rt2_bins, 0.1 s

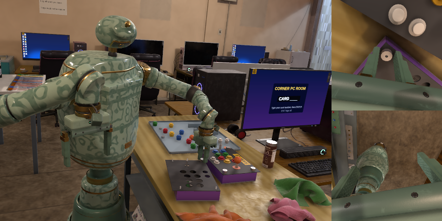R 274 -436 1111, 0 1 -100, -40 -92 -1, 110. L 450 163 905, 0 0 -100, 84 -55 0, 27. Base. Camera 742 -1028 1463, -37 89 -27, 91 40 7

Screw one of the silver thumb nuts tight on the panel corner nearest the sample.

0 128 128 128 128 128 128 0 128 129 128 128 128 170 192 128 128 128
